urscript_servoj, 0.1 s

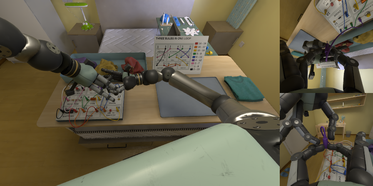R joints 30 42 -40 110 -37 24 138, 491 26 285, 7 100 0, 100 -7 0, 5, tips 0 -13 129, 23 87 142, 0 9 131, -23 82 143. L joints 109 42 -94 124 -60 5 24, 485 29 311, 22 -45 -86, 90 45 0, 22, tips 0 21 145, 23 -102 129, 0 -19 147, -23 -103 129. Torso joints 769. Base. Head -19 54. Camera 124 -23 686, 55 -19 -81, -32 -95 0
servoj([0.5198, 0.7300, -0.6950, 1.9266, -0.6437, 0.4255, 2.4129]) # right
rq_move(246) # right
set_thumb([0.000, -0.013, 0.129]) # right
set_index([0.023, 0.087, 0.142]) # right
set_middle([0.000, 0.009, 0.131]) # right
set_ring([-0.023, 0.082, 0.143]) # right
servoj([1.9085, 0.7273, -1.6446, 2.1701, -1.0514, 0.0927, 0.4257]) # left
rq_move(210) # left
set_thumb([0.000, 0.021, 0.145]) # left
set_index([0.023, -0.102, 0.129]) # left
set_middle([0.000, -0.019, 0.147]) # left
set_ring([-0.023, -0.103, 0.129]) # left
set_torso([0.769])
set_base([0.000, 0.000, 0.0000])
set_head([-0.3229, 0.9443])

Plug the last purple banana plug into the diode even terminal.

servoj([0.5196, 0.7300, -0.6951, 1.9277, -0.6434, 0.4251, 2.4128]) # right
rq_move(255) # right
set_thumb([0.000, -0.010, 0.128]) # right
set_index([0.023, 0.091, 0.139]) # right
set_middle([0.000, 0.004, 0.127]) # right
servoj([1.9134, 0.7199, -1.6536, 2.1645, -1.0445, 0.0929, 0.4269]) # left
rq_move(229) # left
set_thumb([0.000, 0.015, 0.145]) # left
set_index([0.023, -0.102, 0.130]) # left
set_middle([0.000, -0.014, 0.147]) # left
set_base([0.000, 0.000, 0.0004])
set_head([-0.3213, 0.9442])
